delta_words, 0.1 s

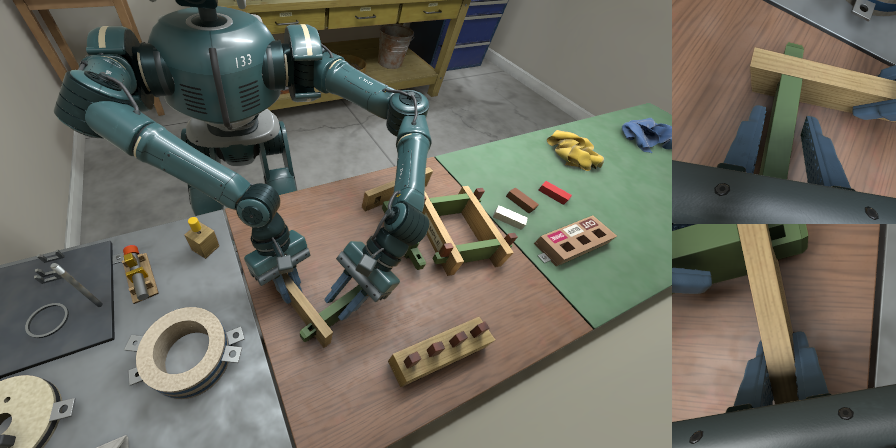R -43 603 297, 27 91 -33, -78 1 -63, 17. L 52 580 263, -51 76 -40, -63 -1 78, 33. Base. Camera 634, 6 78 63, 100 -8 0

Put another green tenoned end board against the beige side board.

R right 0 tipaway 0 close 17 L right 15 up 28 away 18 ccw 4
